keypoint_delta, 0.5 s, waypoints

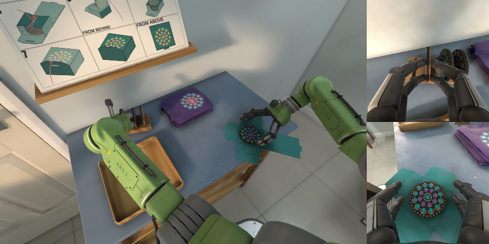R 269 561 410, -72 67 -20, -27 0 96, 105, tips 18 -61 147, 18 60 147, -18 60 147, -18 -60 147. L -256 516 435, -19 64 74, 97 0 25, 4, tips 18 10 146, 18 -10 146, -18 -10 146, -18 10 146. Base. Camera 1399, -2 77 63, 100 2 0

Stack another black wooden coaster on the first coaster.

R433421526509476469505519474t500499500i500501500m500502500r500498500 L491452430532494505539492517t500491496i500515493m500514494r500487494 B500500500
